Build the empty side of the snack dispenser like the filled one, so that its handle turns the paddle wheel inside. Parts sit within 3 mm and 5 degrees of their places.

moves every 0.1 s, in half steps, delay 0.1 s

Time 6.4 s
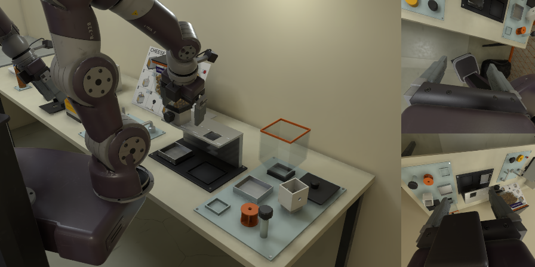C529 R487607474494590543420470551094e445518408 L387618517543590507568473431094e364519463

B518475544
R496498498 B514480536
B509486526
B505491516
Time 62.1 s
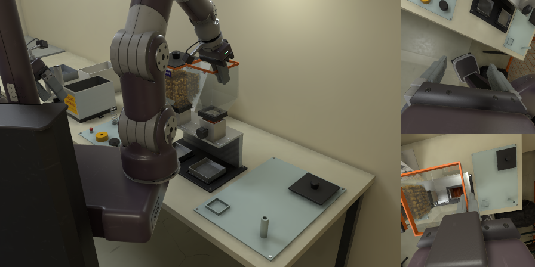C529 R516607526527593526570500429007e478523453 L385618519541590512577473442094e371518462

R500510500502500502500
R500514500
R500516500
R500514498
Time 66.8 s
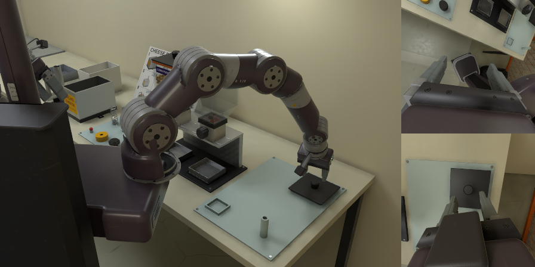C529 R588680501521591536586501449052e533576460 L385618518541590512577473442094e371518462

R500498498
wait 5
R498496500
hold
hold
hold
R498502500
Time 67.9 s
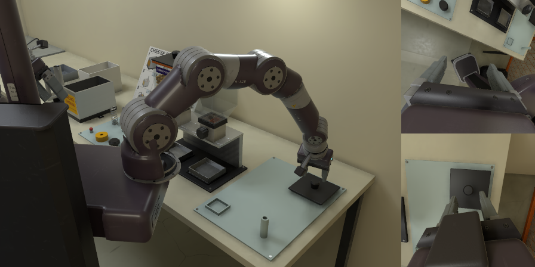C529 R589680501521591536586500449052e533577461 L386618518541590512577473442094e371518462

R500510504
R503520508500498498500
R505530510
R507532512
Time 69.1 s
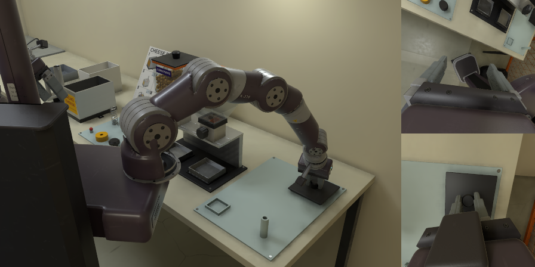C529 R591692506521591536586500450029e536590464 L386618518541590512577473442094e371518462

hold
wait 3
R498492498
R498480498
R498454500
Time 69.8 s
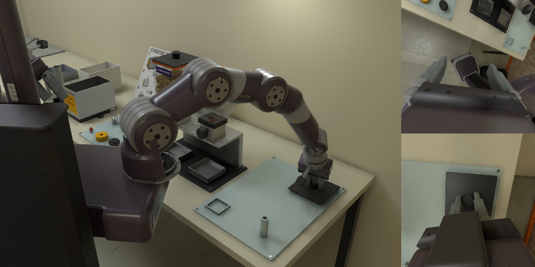C529 R591691506521591536586500450028e536590464 L386618519541590512577473442094e371518462

R496428500
R492398501
R486380501
R478370502
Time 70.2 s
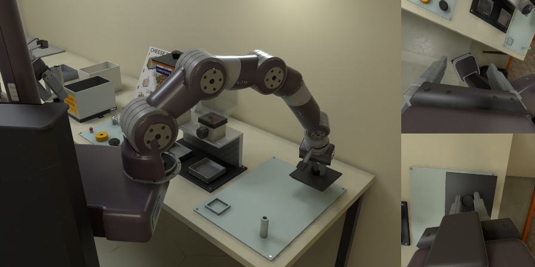C529 R591675506522590537586500450028e534578463 L386618518541590512577473442094e371518462

R472370504
R465370509
R457374509
R449378512
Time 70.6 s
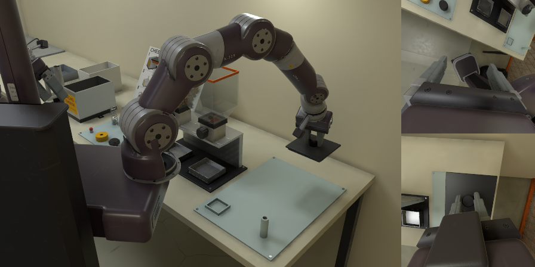C529 R585649508522590537586500450028e525556461 L386618518541590512577473442094e371518462

R443376514
R435382515
R429386517
R421392520
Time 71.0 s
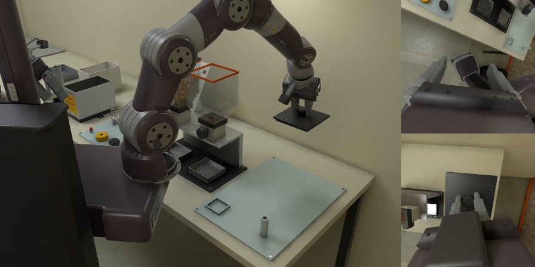C529 R573624511522590537586500450028e512539458 L386618519541590512577473442094e371518462

R417396522
R412402526
R406408529
R400416531
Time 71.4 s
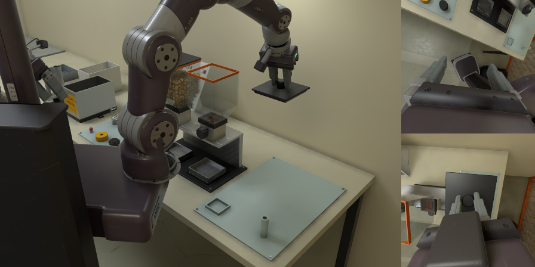C529 R555604516522591536586500450028e496527453 L385618518541590512577473442094e371518462

R396422533
R391434540
R387446544
R387462550
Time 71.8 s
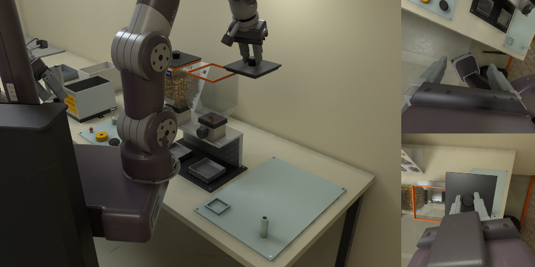C529 R534589524522591536586500449028e483522449 L385618518541590512577473442094e371518462

R390478554
R403498553
R423514548
R450524532
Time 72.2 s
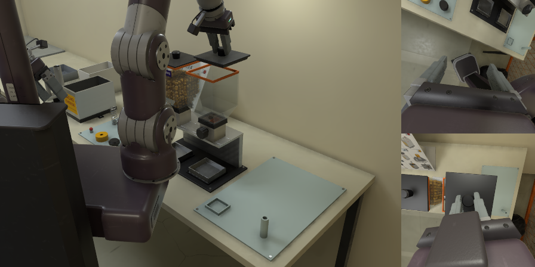C529 R512587535521591536586500450028e477521450 L385618519541590512577473442094e371518462

R473524518
R488518505
R496512498500500500500
hold
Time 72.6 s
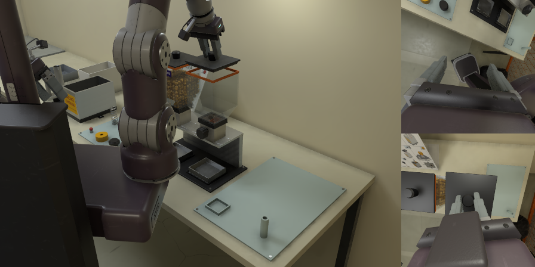C529 R507591539521591537587500450028e476522454 L385618519541590512577473442094e371518462

R500500498
hold
hold
hold
hold
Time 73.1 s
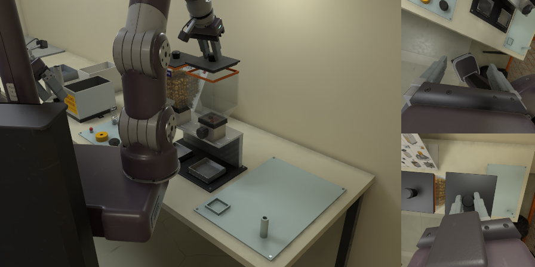C529 R507592539521591536586500450028e476522454 L385618519541590512577473442094e371518462

hold
R502498496
hold
R500498496
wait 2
R500502496
R498510496
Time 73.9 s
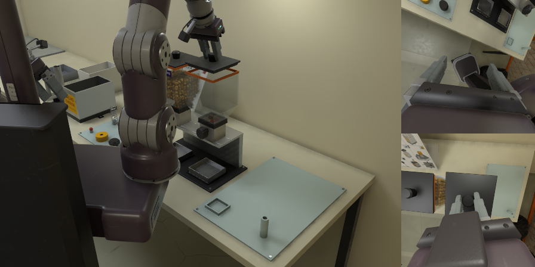C529 R507592539521591536586500450028e476522454 L385618519541590512577473442094e371518462

R498516498
R496518498
R498520498
R500518498
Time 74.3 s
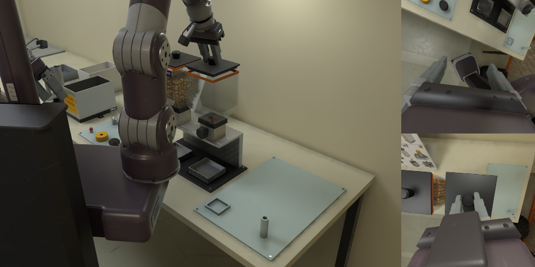C529 R507596539521591536586500450028e476523455 L385618519541590512577473442094e371518462

R500512496
R500508496
hold
hold
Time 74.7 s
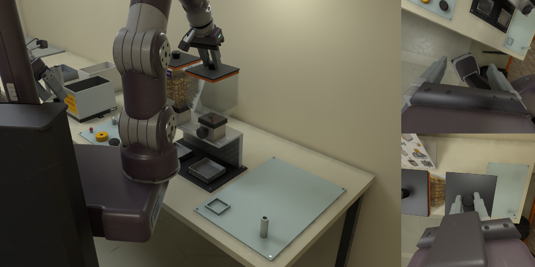C529 R507599539521591536586500450028e476523455 L385618519541590512577473442094e371518462

hold
R498498498500500500522
hold
R500498496
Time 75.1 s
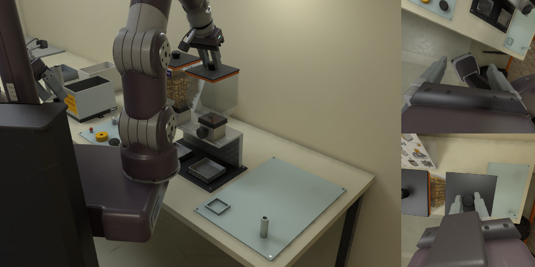C529 R507599539521591536586500450046e476523456 L385618519541590512577473442094e371518462

hold
hold
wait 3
R498488494
R493474486
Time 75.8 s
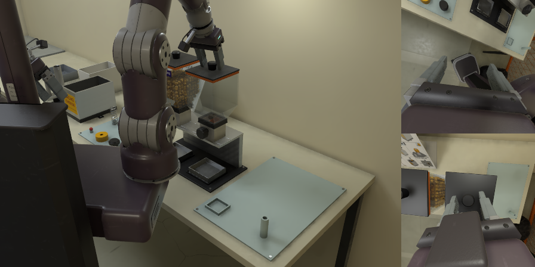C529 R507599539521591536586500450050e476523455 L385618519541590512577473442094e371518462

R488458473
R483448453
R479458427
R475476404e476474411 Le500502500
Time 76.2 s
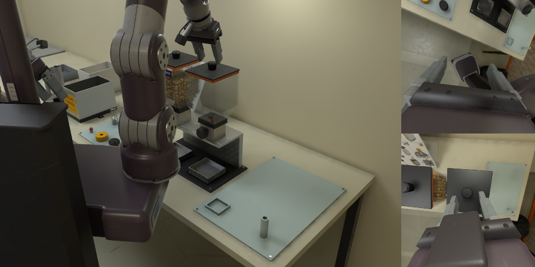C529 R505592534521591537586500450050e474521448 L385618519541590512577473442094e371518462

R476496391e473478406
R478510393498500500540e474484410 Le500502502
R482514409498500500540e476494421
R485514425496500500535e480502437
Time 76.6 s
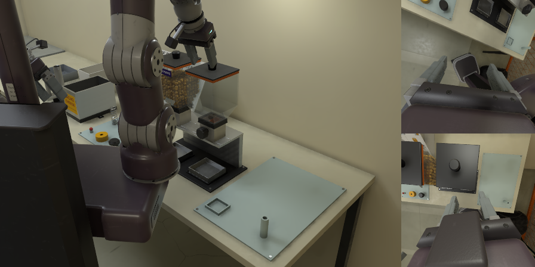C529 R500590513521590538586501450059e469516429 L385618518541590512577473442094e371518462

R491506451e487502459
R496502470e492500476
Re497500490
R500500496
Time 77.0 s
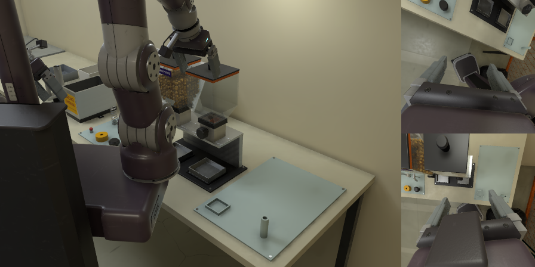C529 R498591502521591537587500450094e465517419 L385617518541590512577473442094e371518462

hold
hold
hold
hold
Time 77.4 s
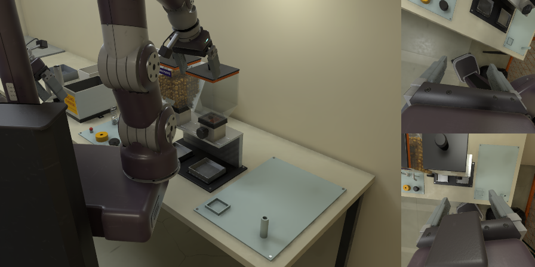C529 R498592501521591536586500450094e465517419 L385618518541590512577473442094e371518462

hold
R500500500
hold
R500500500
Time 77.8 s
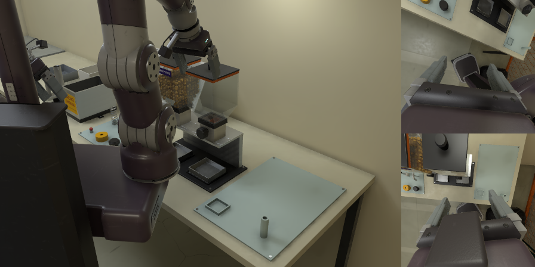C529 R498592501521591536586500450094e465517419 L385618518541590512577473442094e371518462

hold
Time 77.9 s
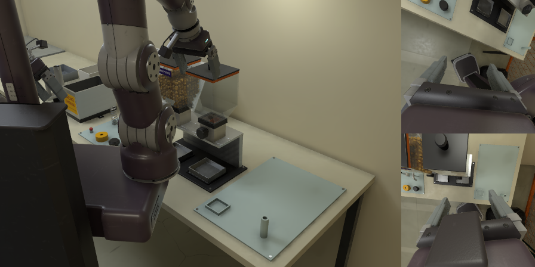C529 R498592502521591536586500450094e465517419 L385618518541590512577473442094e371518462

hold
hold
hold
hold
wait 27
done
